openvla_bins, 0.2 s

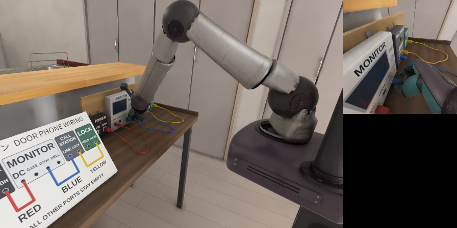R -204 25 972, -61 60 52, 44 -29 85, 3, tips 16 35 124, 16 59 125, 7 45 63, -10 43 56, -22 42 51. Camera 1127, 7 -93 -36

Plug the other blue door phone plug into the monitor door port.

126 128 128 128 128 128 0 129 136 124 130 119 124 128 128 128 128 128 128 127 129 129
